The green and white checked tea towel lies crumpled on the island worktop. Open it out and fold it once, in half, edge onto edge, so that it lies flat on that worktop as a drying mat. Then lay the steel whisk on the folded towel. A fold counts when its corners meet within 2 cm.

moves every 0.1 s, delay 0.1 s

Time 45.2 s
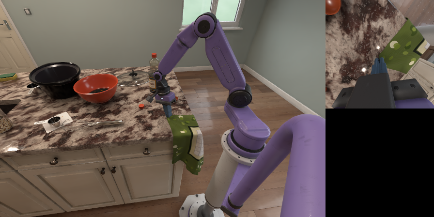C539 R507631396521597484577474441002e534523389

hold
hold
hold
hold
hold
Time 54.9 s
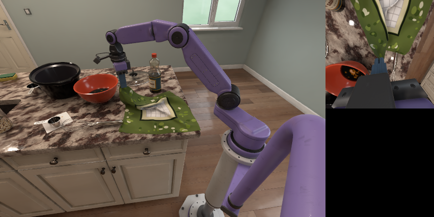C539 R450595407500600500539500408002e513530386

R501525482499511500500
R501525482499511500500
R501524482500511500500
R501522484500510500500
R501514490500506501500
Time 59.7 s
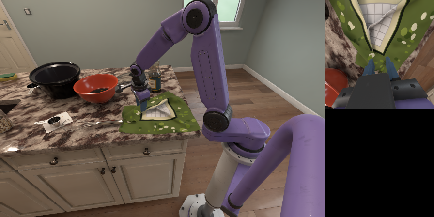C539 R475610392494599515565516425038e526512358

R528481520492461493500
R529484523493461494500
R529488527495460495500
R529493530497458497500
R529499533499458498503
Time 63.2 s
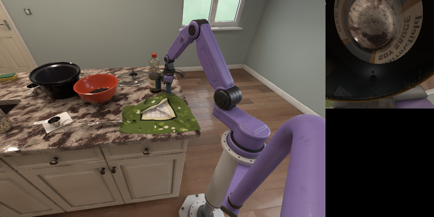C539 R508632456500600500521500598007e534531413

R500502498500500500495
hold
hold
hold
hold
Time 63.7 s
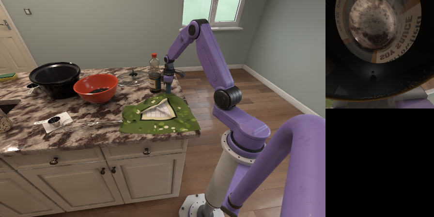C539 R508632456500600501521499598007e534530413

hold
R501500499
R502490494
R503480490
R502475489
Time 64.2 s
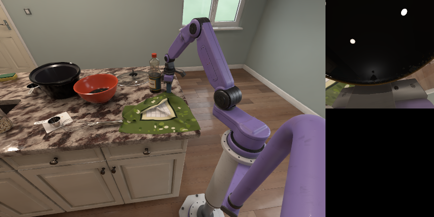C539 R508628454500600501521499598002e535527410

R502477490
R501486494
hold
hold
R501500500
R503495497500499500500
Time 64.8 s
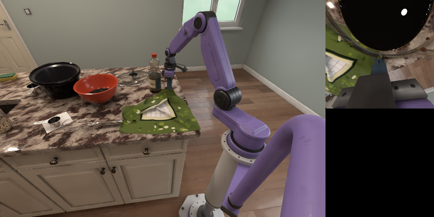C539 R509622451500600500521500598002e537523406

R509484489500495500500
R513474483500492500500
R515471480499491500500
R515471479499490500500
R515473479500490500500
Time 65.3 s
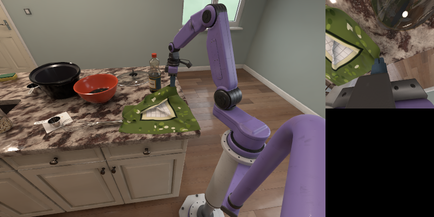C539 R514612445500600500511500599002e544517397

R515475477499490499500
R515477475497489498500
R515478472496488498500
R515481470496488498500
R515483469495488498500
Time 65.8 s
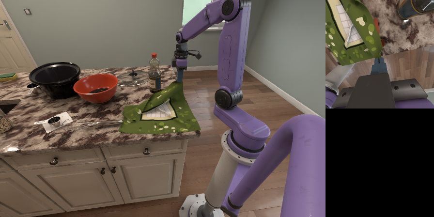C539 R522598431502600498490503599002e554510382

R515484468495487497500
R514487468495487497500
R513493469495487498500
R511501469495487498500
R509508470495487497500
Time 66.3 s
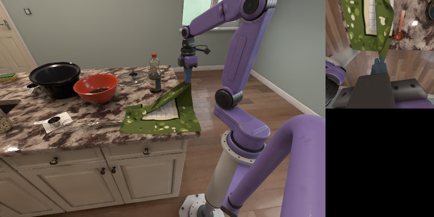C539 R531591412508599490464512593002e564508367

R507514470495487496500
R507519471495488497500
R506521472495488497500
R505522474495488498500
R505523476496489499500
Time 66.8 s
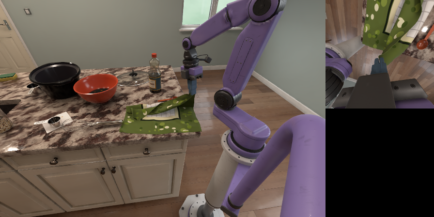C539 R535599397516597484447522582002e565508364

R504524479498490500500
R502522483499492500500e497500507
R501515490499495501500e502500515
R501510494499497501500e507500517
R501508494500498500500e504500514
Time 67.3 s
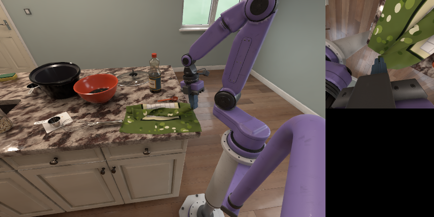C539 R537611387520597483434526570002e565508370

R501508494500498500500e501500509
R501508495499497501500e499500508
R501508495499497501500e499501508
R501512492500496501500e495502510
R502519488499494501500e489503511
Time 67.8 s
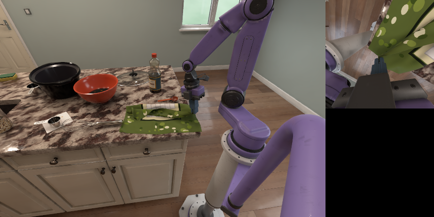C539 R537615384520597483430526567002e564508374

R502518488499494500500e489504508
R501508494
R500501499
hold
hold
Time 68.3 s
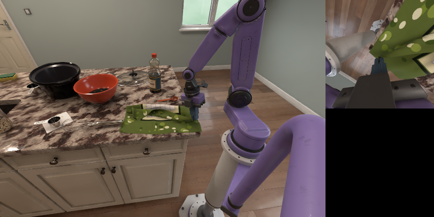C539 R538622380521597484426526562002e561510377

hold
hold
hold
hold
hold
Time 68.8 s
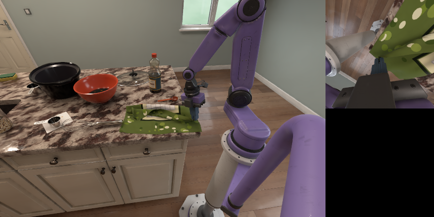C539 R538621380521597484426526562002e561510377

R505509492499500499500
R510518485498500498500
R512520482498500498500
R511518483498500498512
R507511490
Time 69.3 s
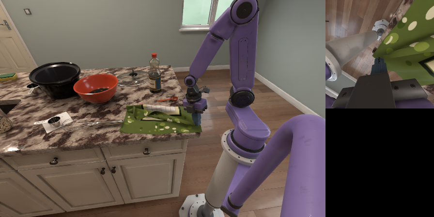C539 R541628375523596482426529561002e556512378

R502504497
R500500499
hold
hold
hold
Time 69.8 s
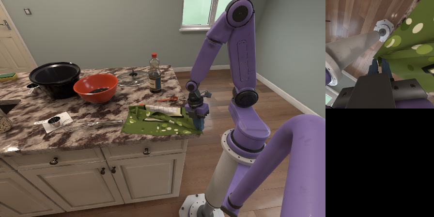C539 R543631372524595482427530561014e554513378

hold
hold
hold
hold
hold
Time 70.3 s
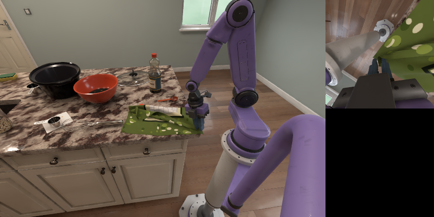C539 R543630372524595481427530561014e554513378

hold
hold
hold
hold
hold
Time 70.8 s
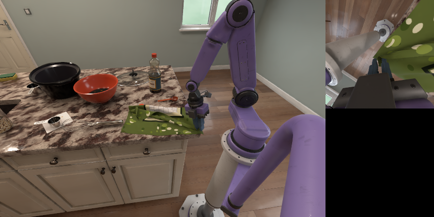C539 R543630372524595481427530561014e554513378

hold
hold
hold
hold
hold
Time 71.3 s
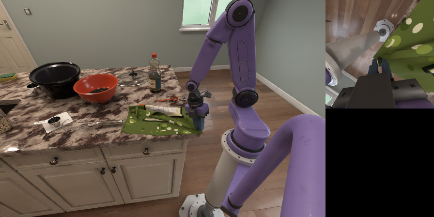C539 R543630372524595481427530561014e554513378

hold
hold
hold
hold
hold
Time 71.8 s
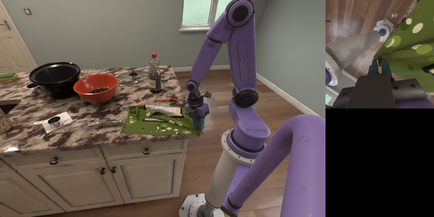C539 R543630372524595481427530561014e554513378

hold
hold
hold
hold
hold
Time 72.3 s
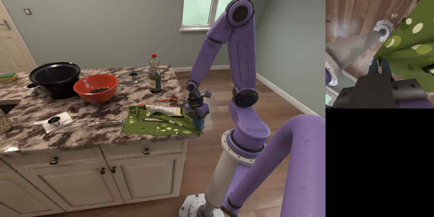C539 R543630372524595481427530561014e554513378

hold
hold
hold
hold
hold
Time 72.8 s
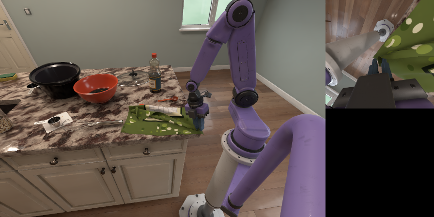C539 R543630372524595481427530561014e554513378

hold
hold
hold
hold
hold
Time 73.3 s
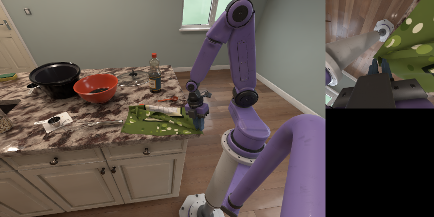C539 R543630372524595481427530561014e554513378

hold
hold
hold
hold
hold
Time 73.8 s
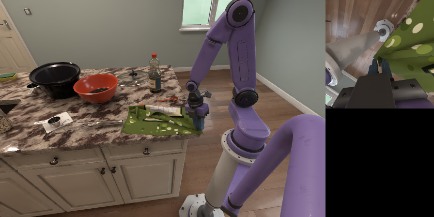C539 R543630372524595481427530561014e554513378

hold
hold
hold
R501500500
R504500497499500498500
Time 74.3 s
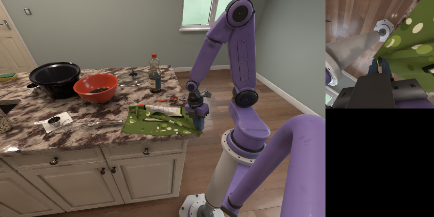C539 R543630372524595481427530561014e554513378

R508500493498500497500
R510500491498500497500
R510500492498500498500
R506500495
R502500498499500499500
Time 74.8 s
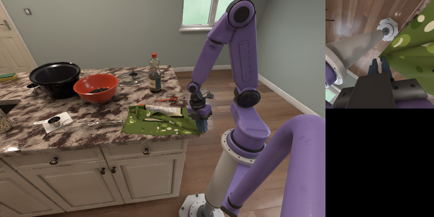C539 R548631369528594479428535560014e555514377

hold
hold
hold
hold
hold
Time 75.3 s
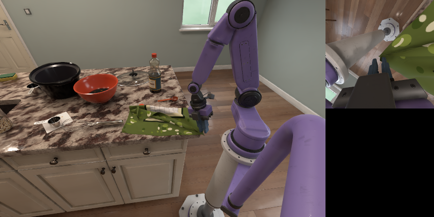C539 R548630368529593478428536560014e554514377

R495484503
R489469506501501500503
R477471507504509501500
R466480506507519502506
R459486506509524502500
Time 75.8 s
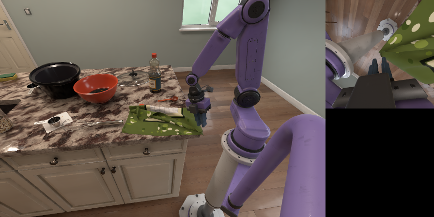C539 R542621370526594479431534565015e563511376

R455489507509526502504
R454491508510527503500
R454491508510527503503
R454492508510526502500
R454493509509527502500
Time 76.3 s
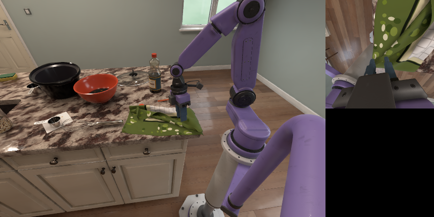C539 R515614375512598488475515596027e555511375

R454497510508528502500
R454500512506528502500
R455504513504528503500
R455507514503529503500
R455507514503528502500
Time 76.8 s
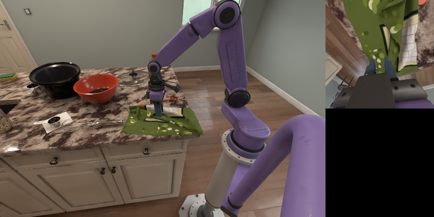C539 R492613380506600495521504598027e542515376

R455507514504528502500
R455507515504528502500
R458507514503527502500
R474505509502517502500
hold
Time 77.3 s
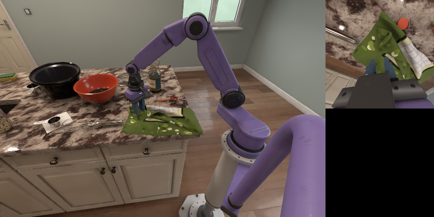C539 R466618388501600500570500571027e521524378

hold
hold
R500509500
R499518500
R499521500
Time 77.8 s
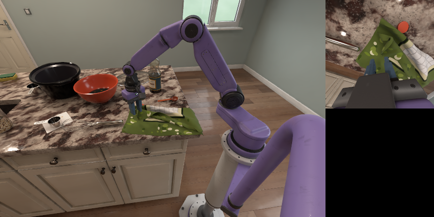C539 R466621389500600500571500570027e520525379

R499521501
R499521501
R499519501500500500494
R500512501
R502504502500500500487
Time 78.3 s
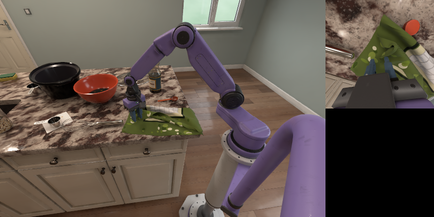C539 R465632389500600500571500570027e515530380

R503500503
R503499503500500500494
R503500503
R502500502
R501500501
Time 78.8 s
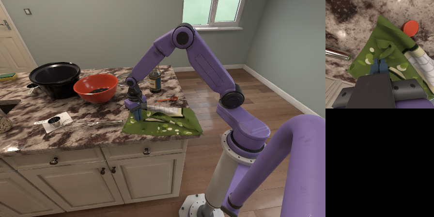C539 R466632390500600500571500570007e516530381

hold
R500500500500500500495
hold
R500498500
R499490500
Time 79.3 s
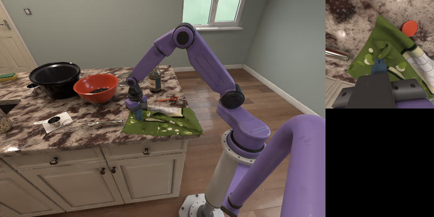C539 R467632391500600500571500570002e516529381

R498481499
R498477499
R498479499
R499487500
hold
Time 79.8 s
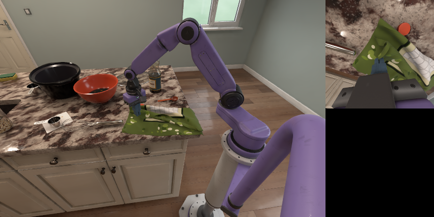C539 R466623390500600500571500570002e519526379

R500500500
hold
hold
R495486496504505494500
R490473491507510489500
R488472488508511487500
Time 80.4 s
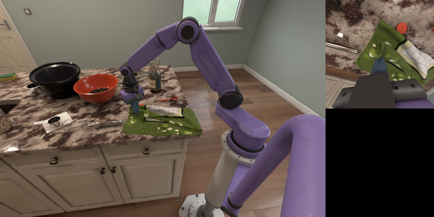C539 R464617389506600504575493566002e519525378

R488478487508511486500
R488489484509511486500e470518485
R489500481509510487500
R489510480508510487500
R490516480507510488500
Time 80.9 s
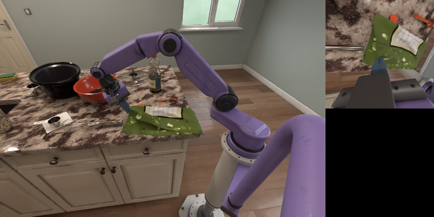C539 R457612379535592516581461544002e500535367

R491520482507509489500
R492521484506507491500
R494522487504506492500
R497521490504505493500
R498513494502503496500
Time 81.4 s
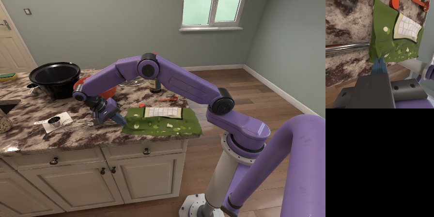C539 R454622372552583519578445530002e488548361

R499504498
hold
R500500500500500500500
R499500499500502500500
R497499496501510498500
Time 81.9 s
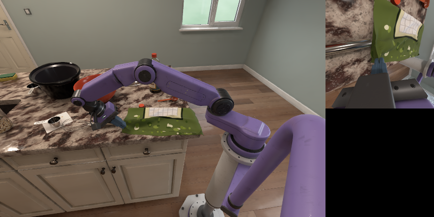C539 R453624370554582518577443527002e485552360

R494498493501519497500
R494499493500521496500
R495503494500517497500
R497509496501510498500
R499513498
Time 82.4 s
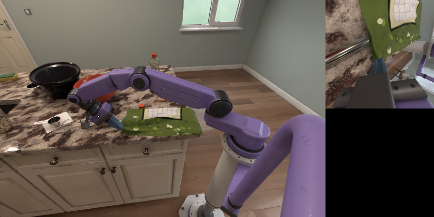C539 R451625367562579502578438502002e480560362

R500510499
hold
hold
hold
R500500500500500500512
hold
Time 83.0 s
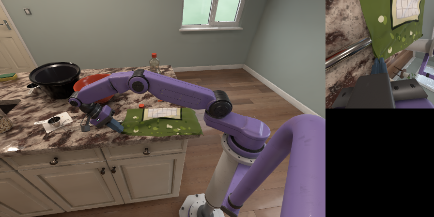C539 R451628367562578502578438502002e479561362

hold
hold
R497500500499499506511
R493499499499498516500
R490498499499498522510
